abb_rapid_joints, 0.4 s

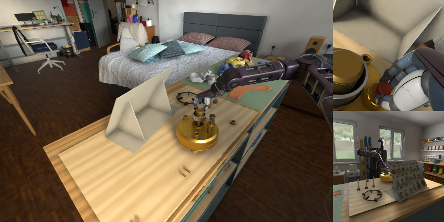R joints 55 98 -64 112 70 -48 52, 421 -436 136, 6 16 -99, 91 -41 -1, 13, tips 13 27 104, 20 53 105, 5 51 105, -8 34 49, -18 34 44. Torso joints 683. Base. Camera 418 203 573, 20 -79 -58, -97 -24 -1
MoveAbsJ [54.8,98.5,-63.8,112.4,69.5,-47.6,52.3], vmax, fine, tool0;
g_MoveTo 12.7;
Set_thumb [13.0,27.0,104.3];
Set_index [19.5,53.2,105.2];
Set_middle [5.0,51.3,105.5];
Set_ring [-8.2,34.2,48.7];
Set_little [-17.9,33.9,44.1];
Set_torso [682.8];
Set_base [0.0,0.0,0.0];

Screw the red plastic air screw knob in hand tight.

MoveAbsJ [55.0,93.7,-61.6,119.2,51.6,-69.5,90.2], vmax, fine, tool0;
g_MoveTo 0.0;
Set_thumb [14.0,40.4,100.0];
Set_index [18.3,46.1,103.0];
Set_middle [5.0,44.0,102.4];
Set_ring [-8.2,35.0,47.9];
Set_little [-18.1,35.6,42.5];
Set_base [-0.1,0.1,0.0];
